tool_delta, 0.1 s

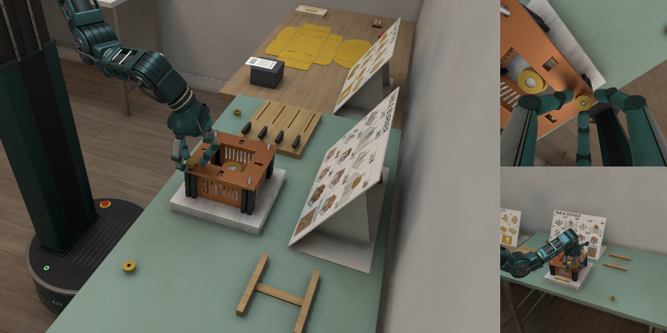R -108 626 808, 0 100 0, -100 0 -4, 35, tips 0 -26 152, 23 13 152, -22 12 152. Base. Camera 768, 3 62 78, 100 -5 0

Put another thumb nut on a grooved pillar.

R499499493500500500506t500497501i502501500m496502500 B500500500
